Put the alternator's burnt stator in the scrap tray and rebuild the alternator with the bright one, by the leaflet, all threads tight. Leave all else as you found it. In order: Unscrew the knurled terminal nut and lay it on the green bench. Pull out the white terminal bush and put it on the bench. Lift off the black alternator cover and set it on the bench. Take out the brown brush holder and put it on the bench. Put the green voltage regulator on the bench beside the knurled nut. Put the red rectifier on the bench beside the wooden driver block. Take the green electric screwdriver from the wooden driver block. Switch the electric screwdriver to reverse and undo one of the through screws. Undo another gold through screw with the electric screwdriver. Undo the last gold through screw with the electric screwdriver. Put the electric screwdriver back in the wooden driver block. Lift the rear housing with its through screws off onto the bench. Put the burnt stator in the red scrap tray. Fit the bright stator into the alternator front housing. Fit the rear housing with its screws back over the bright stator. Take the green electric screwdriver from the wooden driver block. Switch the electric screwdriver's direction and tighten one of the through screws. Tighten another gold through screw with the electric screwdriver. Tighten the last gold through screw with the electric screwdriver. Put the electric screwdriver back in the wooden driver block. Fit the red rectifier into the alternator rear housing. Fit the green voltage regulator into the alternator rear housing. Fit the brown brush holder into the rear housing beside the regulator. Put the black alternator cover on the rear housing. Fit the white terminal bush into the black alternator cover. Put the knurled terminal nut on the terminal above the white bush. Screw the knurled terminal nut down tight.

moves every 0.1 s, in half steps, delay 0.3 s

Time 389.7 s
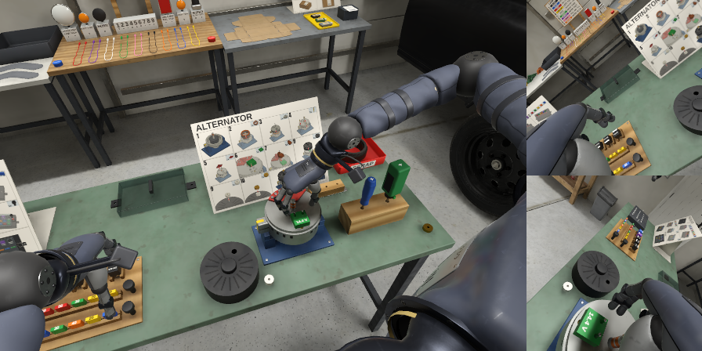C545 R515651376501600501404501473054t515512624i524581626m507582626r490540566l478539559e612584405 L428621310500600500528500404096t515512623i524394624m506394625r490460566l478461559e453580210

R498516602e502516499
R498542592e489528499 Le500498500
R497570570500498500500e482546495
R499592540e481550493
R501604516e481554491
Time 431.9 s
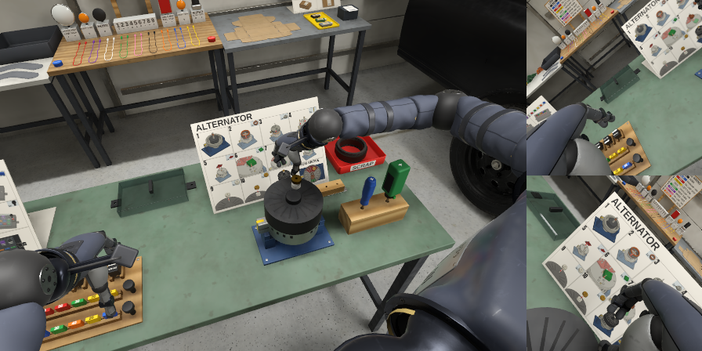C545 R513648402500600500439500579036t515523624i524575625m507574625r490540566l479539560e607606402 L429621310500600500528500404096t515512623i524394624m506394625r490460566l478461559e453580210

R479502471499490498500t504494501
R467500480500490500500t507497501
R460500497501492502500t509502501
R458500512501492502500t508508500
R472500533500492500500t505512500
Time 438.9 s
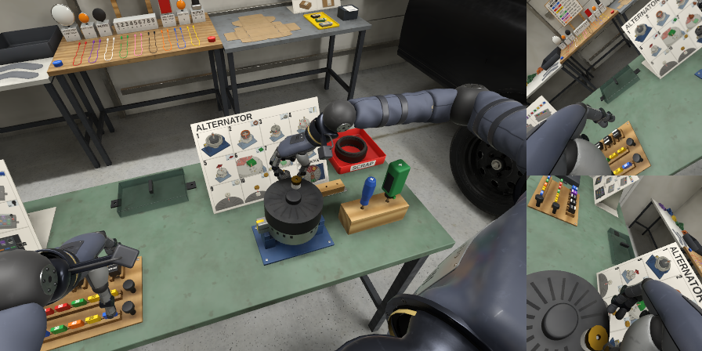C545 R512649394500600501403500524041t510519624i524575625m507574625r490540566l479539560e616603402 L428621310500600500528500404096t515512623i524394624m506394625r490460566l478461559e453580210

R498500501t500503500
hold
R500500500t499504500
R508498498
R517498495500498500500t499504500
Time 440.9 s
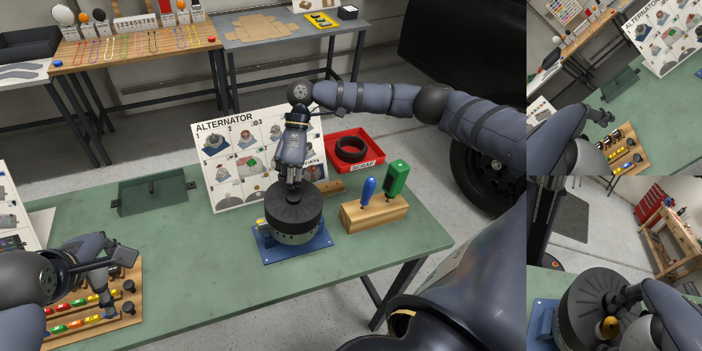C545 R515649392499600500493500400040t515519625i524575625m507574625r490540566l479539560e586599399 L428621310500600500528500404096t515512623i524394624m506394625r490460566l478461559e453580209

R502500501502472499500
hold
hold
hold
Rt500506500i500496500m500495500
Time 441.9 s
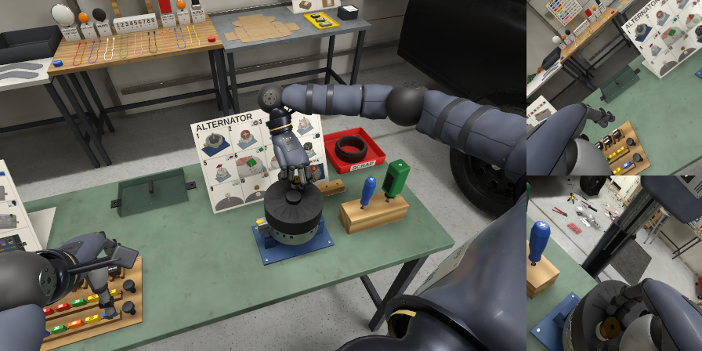C545 R515649392500600500543500410031t515524625i524571625m506570625r490540566l479539560e576597395 L428621310500600500528500404096t515512623i524394624m506394625r490460566l478461559e453580209

Rt500505500i500496500m500501500
Rt500500499i500496500m500501500
Rt501507497i499497499m500495498
R500500500500498500500t502518494i499492498m499490497r500500497l500500498
Rl501500497
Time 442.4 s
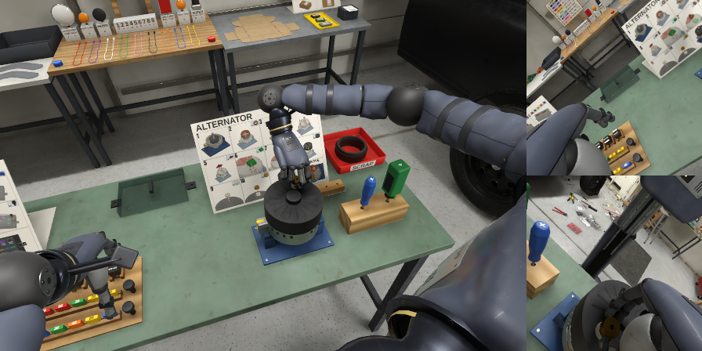C545 R515649392500600500543500410022t515529625i524566626m507567626r490540566l479539560e576597395 L428621310500600500528500404096t515512623i524394624m506394625r490460566l478461559e453580209

Rt502520494i499491497m499491497r500500497
Rt502520493i498490497m500490496r500500497l501501497
Rt502520493i498489497r500500497
Rr500500497l500500498
R502500499500506500500r500500497l500500498
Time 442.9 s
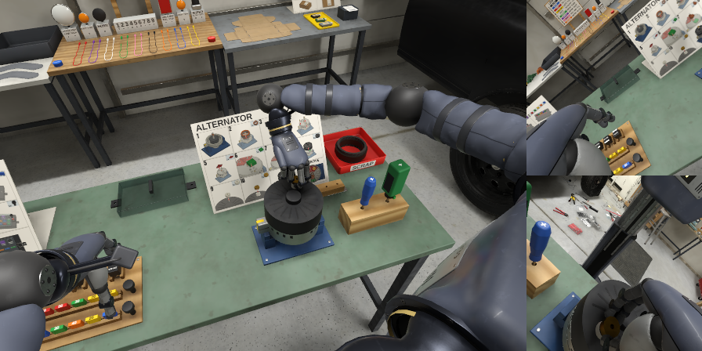C545 R515649392500600500544500410019t515531624i524566625m506565625r490540562l479539556e576597395 L428621310500600500528500404096t515512623i524394624m506394625r490460566l478461559e453580209

R502500499500524500500e520496511
R500500500500548500500r500501497l500501498
R500500500500574500500
R502500499501594502500
R502500499501604502500r499501499l500501499e601514527
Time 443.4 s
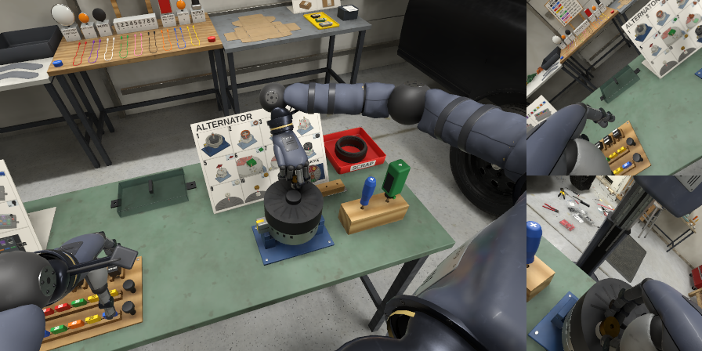C545 R515649392500600500527500404019t515531624i524566625m506564625r491540558l479540553e580596397 L428621310500600500528500404096t515512623i524394624m506394625r490460566l478461559e453580210

R500500500500606500500t502522492i498489496m500490496
R500500500500604500500t503525491i498487496m499488496r499501499l500501499
R498500501501602502500r500502499e588492510
R498500501499594502500
R498500501499588502500t503527490i498487496m500489495
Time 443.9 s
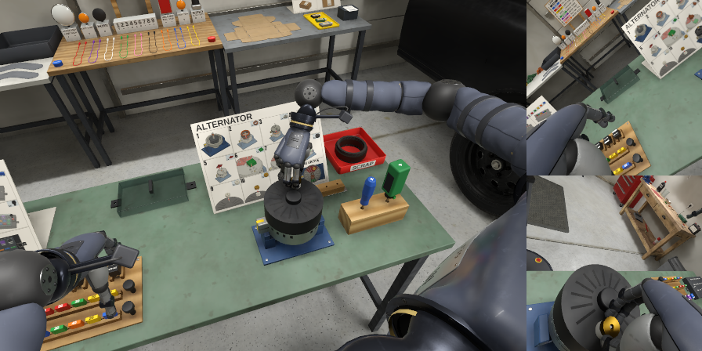C545 R515649392501600501438501422018t515531624i524565625m506564625r490541556l478542551e605600403 L429621310500600500528500404096t515512623i524394624m506394625r490460566l478461559e453580210

R498500501501584502500t503530488i498486495m500488494
R496500501500582500500e523498500
R496500501500582500500
R496500501500584500500
R496500501500586500500
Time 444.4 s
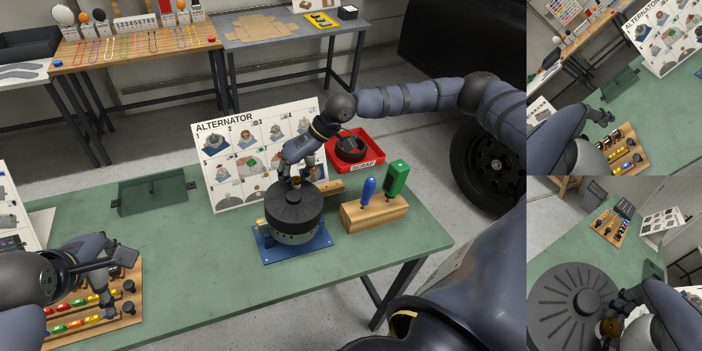C545 R516649392501600500400501493018t515531624i524565625m506563625r490543556l478542551e618597404 L429621310500600500528500404096t515512623i524394624m506394625r490460566l478461559e453580209

R497500503500592500500
R497500503500600500500
R495500504502606499500e414524490
R495500506501606498500
R497498505501592498500t507530488
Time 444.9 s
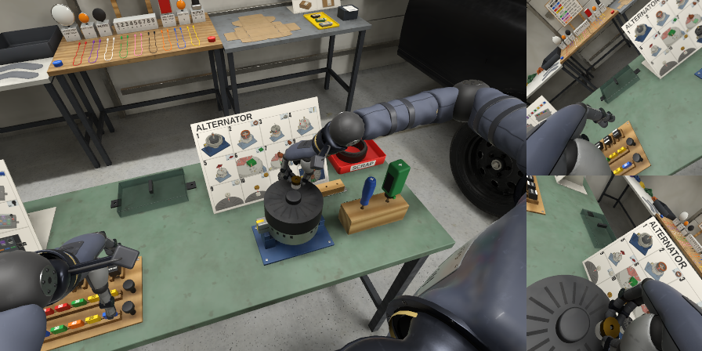C545 R516649391500600499428500569018t513531624i524564625m506563625r490543556l478542551e610603403 L429621310500600500528500404096t515512623i524394624m506394625r490460566l478461559e453580210

R497498505501572498500e432510482
R500500506501546498500t510530488
R500498506501520498500
Re492492500
hold
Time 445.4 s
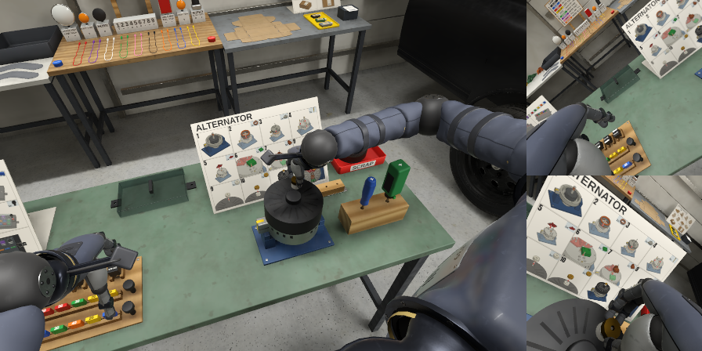C545 R515649391499600500492500600017t510531624i524563624m506564625r490543556l478542551e592607399 L428621310500600500528500404096t515512623i524394624m506394625r490460566l478461559e453580210

Rt512530488i497488496
hold
R500500506499522498500e481486499
R500500506499552498500e457476494
R499498504501550498500e456476492
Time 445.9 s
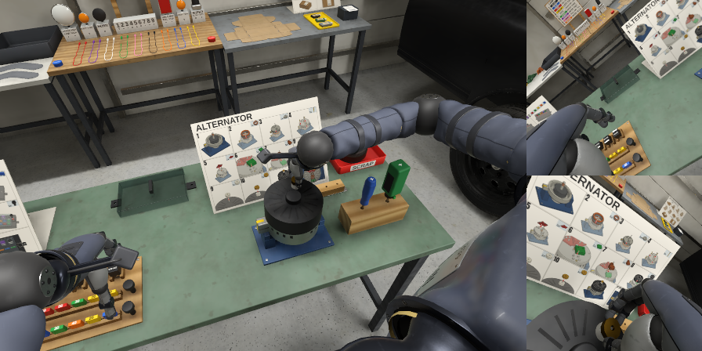C545 R515649391499600500494500600018t511531624i523563625m506564625r490543556l478542551e591606399 L429621310500600500528500404096t515512623i524394624m506394625r490460566l478461559e453580209

R499498504501526498500
Rt512530487
hold
Rt512529488
Rt506515496i499494498m500494498
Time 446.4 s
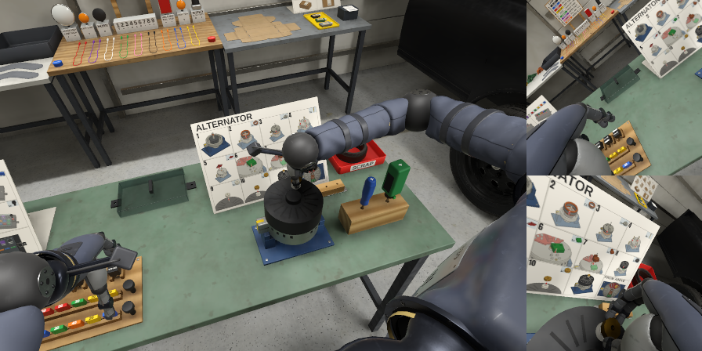C545 R515649391499600500522500598018t511531624i523563625m506564625r490543556l478542551e584602398 L428621310500600500528500404096t515512623i524394624m506394625r490460566l478461559e453580210

Rt499500500i500501500m500501500
Rt500498500i500502500m500502500
Rt500498500i500503500m500503500
Rt501498500i500504500m500504500
Rt503491499i500509500m500508500r500498502l500499502
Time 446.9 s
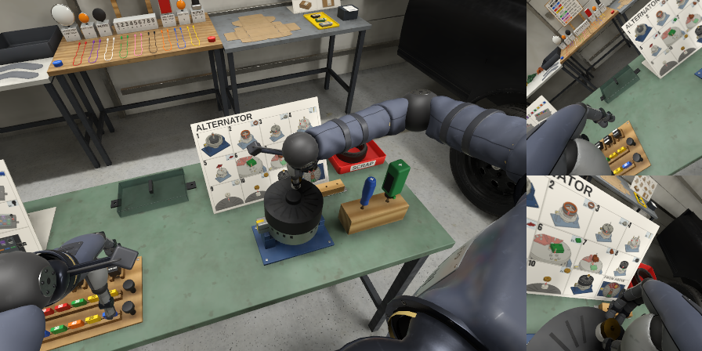C545 R515649392499600500522500598022t510528624i523565625m506565625r490543556l478542551e584602398 L429621310500600500528500404096t515512623i524394624m506394625r490460566l478461559e453580210

Rt505490499r500499504l501498503
Rt504493500i500505501r500497505l501498506
Rt502498501r500499506l500500504
Rt502499501m501501500r500500504l500500503
Rr500501503l500500502
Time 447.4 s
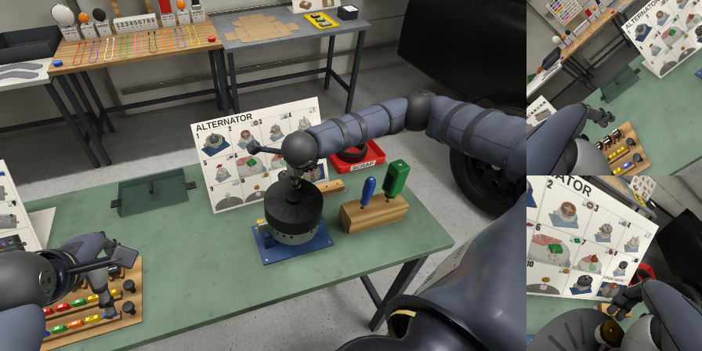C545 R515649392500600500523500597039t514520623i523574625m506573625r490541560l479540554e584602397 L428621310500600500528500404096t515512623i524394624m506394625r490460566l478461559e453580210

R500502500r500500502
R500502500500486500500r500500502l500500501e509482508
R500502500500464500500t501498501l500500501
R502500499500438500500r500500501
R504500499500412500500t499496501e574472526
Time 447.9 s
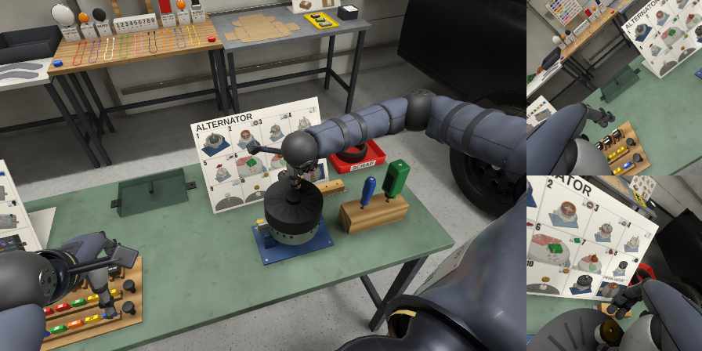C545 R515649392500600500519500598038t516521624i523574626m507574625r490541565l478540558e584601398 L428621310500600500528500404096t515512623i524394624m506394625r490460566l478461559e453580210

R504500499500398500500l501499501
R502500499500394500500t499498500
R500500500498392501500t499501499e591472513
R501498502498392501500
R501498502499402502500
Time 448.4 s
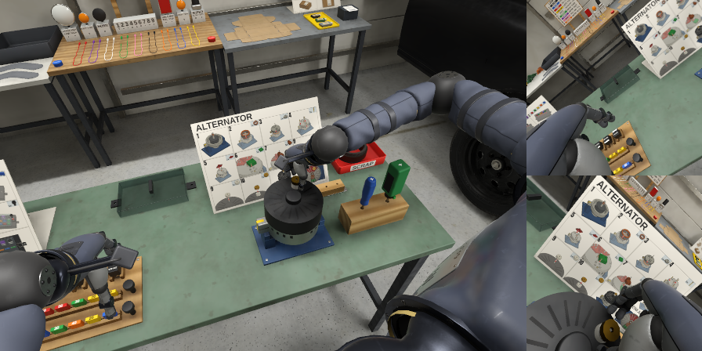C545 R515649392501600500442500582042t516518625i523574626m507574625r490541566l479539560e603594404 L429621310500600500528500404096t515512623i524394624m506394625r490460566l478461559e453580209

R501498502499414502500
R501498502499422502500
R501498502499432502500
R499498504501442502500
R499498502501464502500
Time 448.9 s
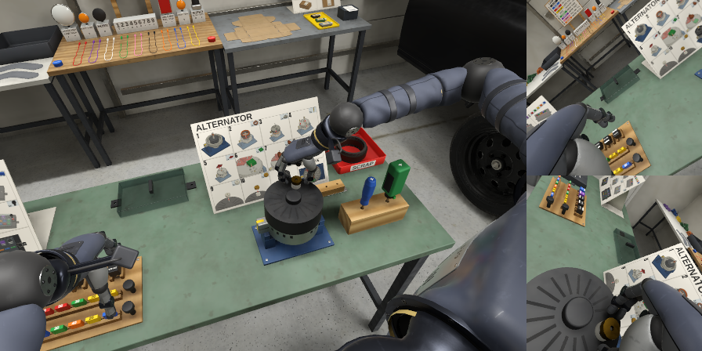C545 R515649391501600500400501508040t515519624i523574626m507574625r490541566l479539560e617588405 L429621310500600500528500404096t515512623i524394624m506394625r490460566l478461559e453580209

R500500500498486501500
hold
R500500500500500500500
Rt500502500i500497500m500498500
Rt500505500i500494500m500496500
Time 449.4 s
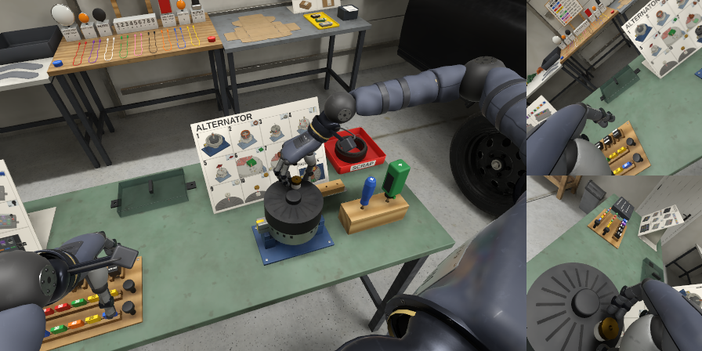C545 R515649392500600500402500479040t515519624i523574626m507574625r490541566l479539560e617589405 L428621310500600500528500404096t515512623i524394624m506394625r490460566l478461559e453580209

Rm500496500
Rt500504500i500494499m500496500
Rt500504500i500494499m500496500
Ri500495500m500496500
Rt500504500i500499500m500496500
Rt500504500i500502500m500496500
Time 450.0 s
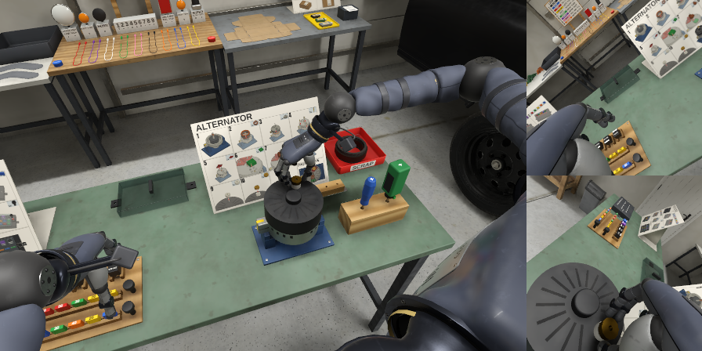C545 R515649392500600500402500479029t515524624i523567625m507569625r490541566l479539560e616589405 L428621310500600500528500404096t515512623i524394624m506394625r490460566l478461559e453580209

Rt500499500m500496500
Rm500496500
Rm500498500
Rt500510498i500496499m499497499l500500499
Rt501519495i499492498m499494497r500500497l500500497
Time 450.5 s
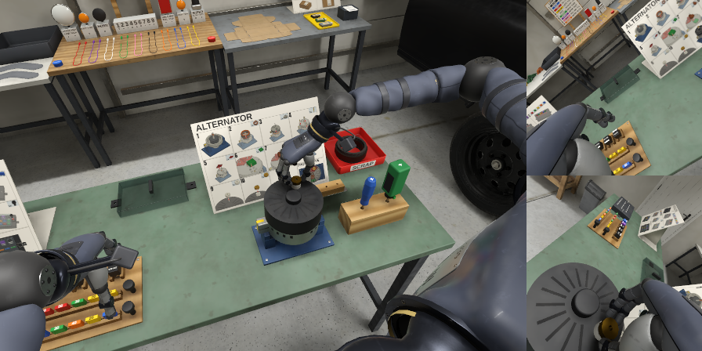C545 R515649392500600500402500479024t515526625i524567625m507564625r490541566l479539560e616589405 L429621310500600500528500404096t515512623i524394624m506394625r490460566l478461559e453580209

Rt501520495i499491498m499493497
Rm500493497r500500497l501500497
Rt502520493i499490497m500492496r500500497l501501497
Rt502520493m500491496
Rt502524492i498487496m500489496r500500497l500500498
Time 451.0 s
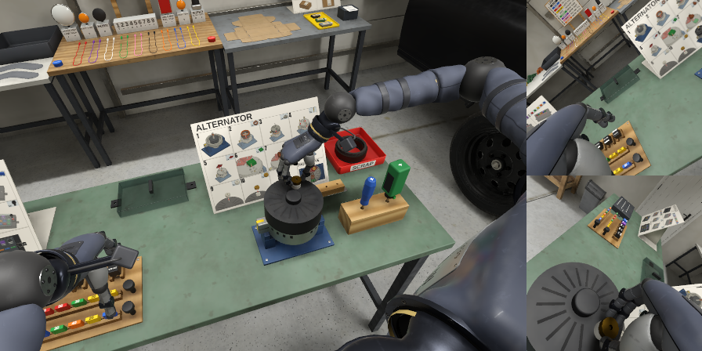C545 R515649392500600500402500479019t515529624i524565625m506562625r490540563l479539557e617589405 L429621310500600500528500404096t515512623i524394624m506394625r490460566l478461559e453580210

Rt502526490i498486496m500489495r500500497l500500498
R499498498500502500500t503529489i498485495m500488495l500500498e496488501
R499498498500524500500t503530488m499488494r500501498l500501498e506496500
R499500498500552500500i497485495r499501498e510524497
R499500498500564500500l500501499e507548494
R499498498500544500500t506530488m500488495r499501499l500501499
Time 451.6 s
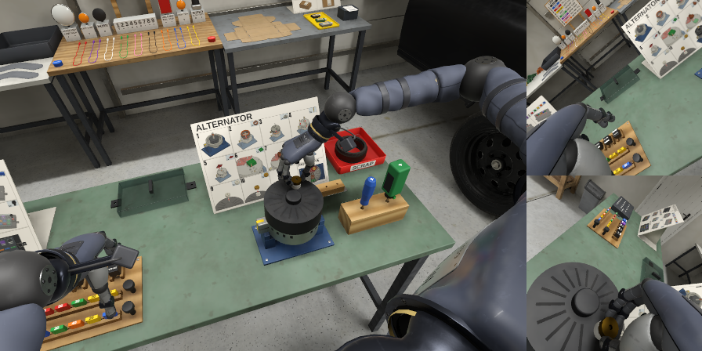C545 R515649392500600500402500482018t515530624i525564625m506561624r491540558l479540553e617588405 L429621310500600500528500404096t515512623i524394624m506394625r490460566l478461559e453580210

hold
R499498502t511529489m500486494r500502499
hold
R498498501502508499500t512530488e499516498
R500500500502544499500e490536495
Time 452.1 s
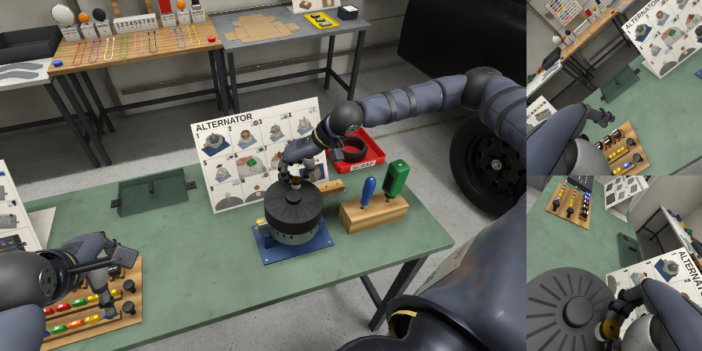C545 R515649392500600500401500517016t509530623i524562625m506561625r490542557l478541551e618594404 L428621310500600500528500404096t515512623i524394624m506394625r490460566l478461559e453580209

R500500500500574500500
R498498501501558502500t513530488
hold
Rt517530488
hold
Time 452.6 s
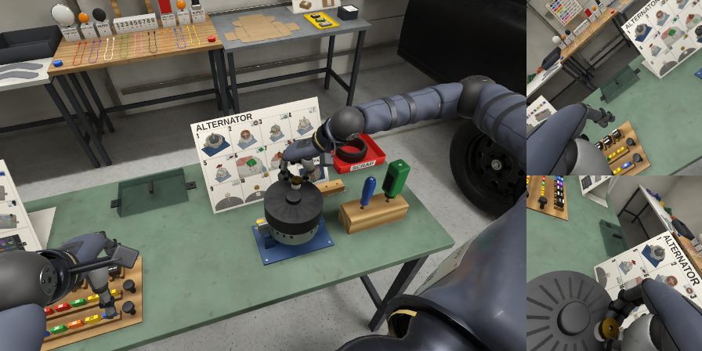C545 R515649392500600500413500549016t508531623i524562624m507561625r490543556l478541551e614600403 L429621310500600500528500404096t515512623i524394624m506394625r490460566l478461559e453580209

R500498500500508500500t518531487
R499500498499544498500
R496498495499576498500t517531487i497486495m499490496
R494498495500558500500t517530487i496484494m499492496
R490498493501522502500m500496498
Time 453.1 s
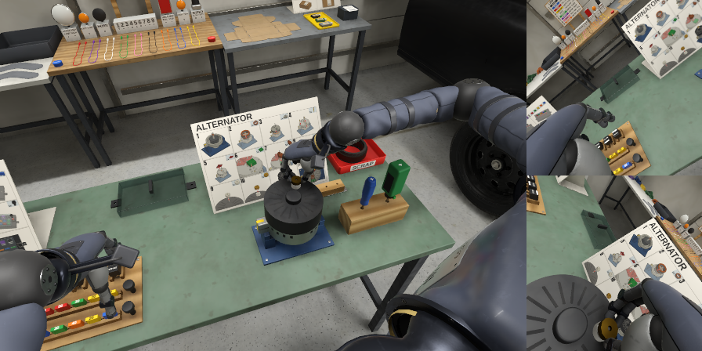C545 R516649393500600500418500558014t510531623i524563625m506558623r490543556l478541551e612601403 L429621310500600500528500404096t515512623i524394624m506394625r490460566l478461559e453580210

hold
Ri498483494m500501501 L495502497
R487496491t514521492i499487496
Rt505507498i499496499m500499500
R488498493t500499500i499501500m500500499
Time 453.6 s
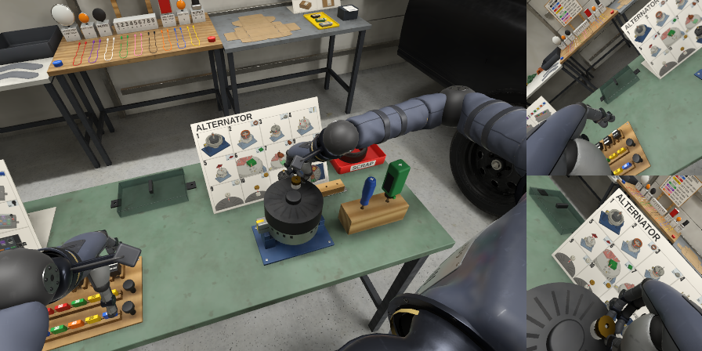C545 R517649393500600500442500581009t511534623i523563625m506552621r490543556l478541551e607604402 L429621310500600500528500404096t515512623i524394624m506394625r490460566l478461559e453580210

Rt501498500i499502500m500502500
Rt502498500i500504500m500504500
Rt502497500i500505500m500506501
Rt505487501i501512500m501521503r500498503l500500503
R491498492t507481501i501514500m501529503r500497504l500499503
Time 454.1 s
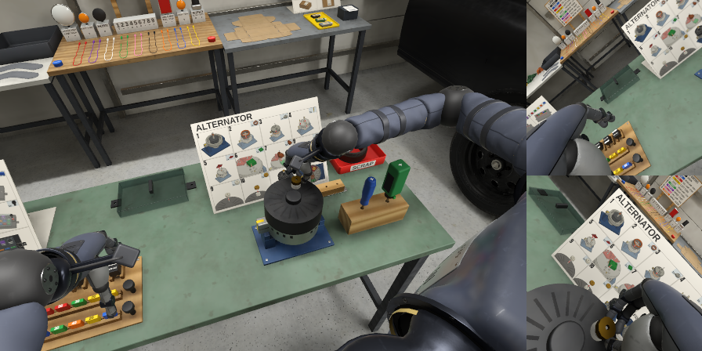C545 R516649393500600500442500581014t508530623i522566625m505553621r490543556l478541551e606604402 L429621310500600500528500404096t515512623i524394624m506394625r490460566l478461559e453580209

Rt508482500i501509500m501525502r500499505l501498506
Rt503493500m500509501r500499503
Rt500501500m500499501r500500502l500500503 L503498503
Rr500500502l500500502
R502500501r500500502l500500502
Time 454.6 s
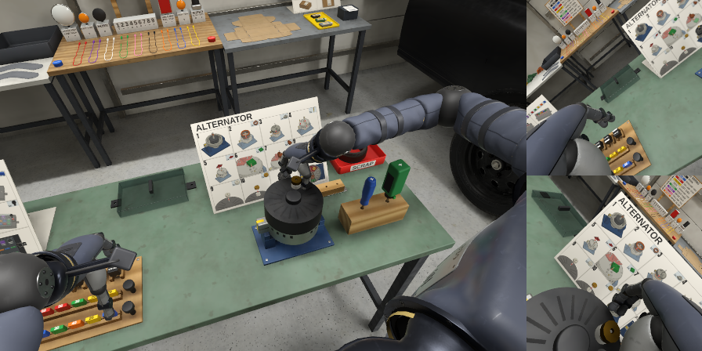C545 R515649392500600500441500581056t516511624i524580625m506583625r490541561l479539557e605604402 L428621309501600500528500404096t515512623i524394624m506394625r490460566l478461559e453580209

Rm500499500r500500502
R498500499r500500502 L499500498
Rr500500502
R502498499
R502486499
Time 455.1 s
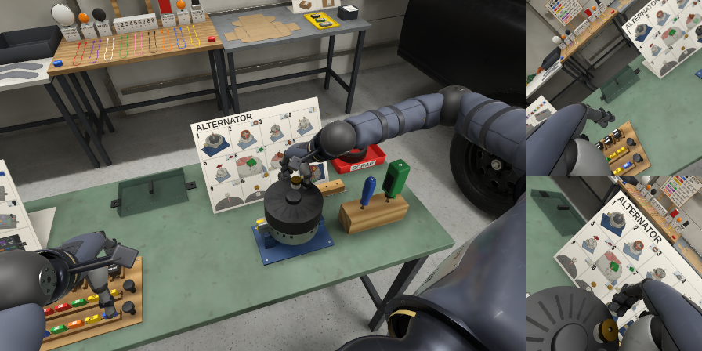C545 R515649392500600500441500581050t515514624i524580625m506580625r490540564l478539559e606604402 L428621310500600500528500404096t515512623i524394624m506394625r490460566l478461559e453580210

R500472500
R500460500
R501452498
R504436493
R512426484e496462507
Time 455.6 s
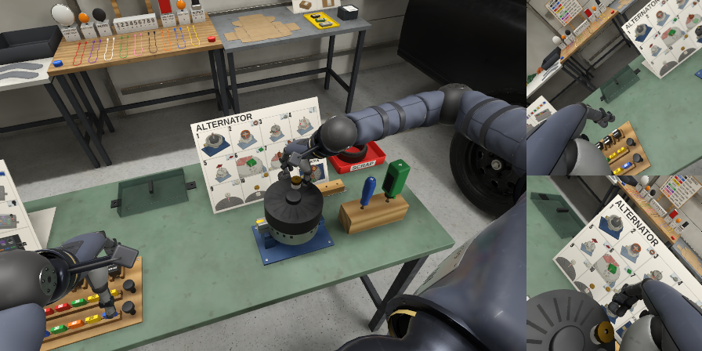C545 R515644392500600500441500581050t515514624i524580625m506580625r490540566l478540559e605601403 L428621310500600500528500404096t515512623i524394624m506394625r490460566l478461559e453580210

R524432468e498460507
R536444452
R541452447
R539458449
R530470460e497470503
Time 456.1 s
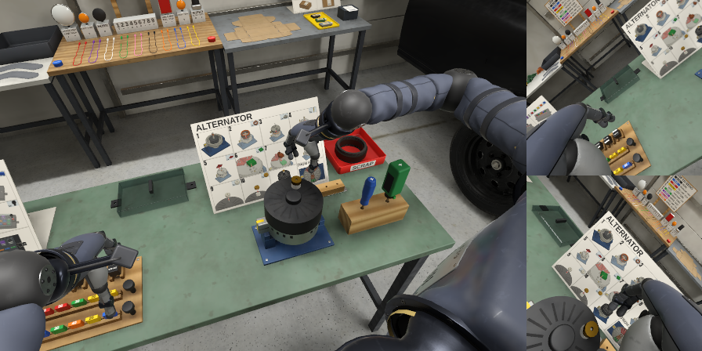C545 R520626385499600500441499581050t515514624i524580625m506579625r490540566l478540559e605593404 L428621310500600500528500404096t515512623i524394624m506394625r490460566l478461559e453580210

R519480472e497462503
R509490487e499472502 Le500496500
hold
hold
hold
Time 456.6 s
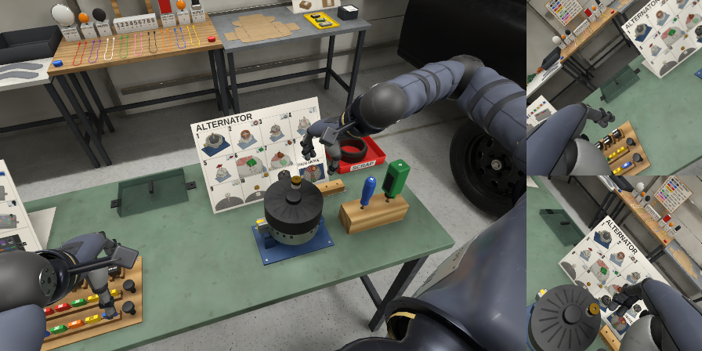C545 R527619376500600500441499581050t515514624i524580625m506579625r490540566l478540559e604586405 L428621310500600500528500404096t515512623i524394624m506394625r490460566l478461559e453580210

hold
hold
hold
hold
hold
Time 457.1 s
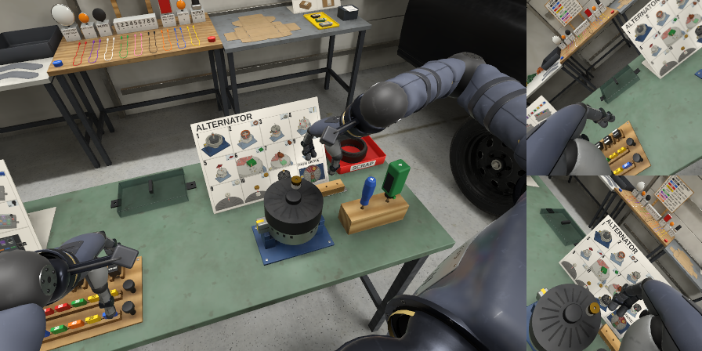C545 R527619376500600500441500581050t515514624i524580625m506579625r490540566l478540559e604585405 L429621310500600500528500404096t515512623i524394624m506394625r490460566l478461559e453580210

hold
hold
hold
hold
hold
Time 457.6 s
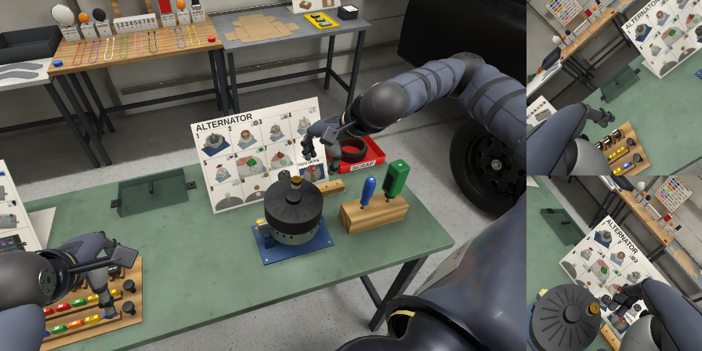C545 R527619376500600500441500581050t515514624i524580625m506579625r490540566l478540559e604585405 L428621310500600500528500404096t515512623i524394624m506394625r490460566l478461559e453580210

done
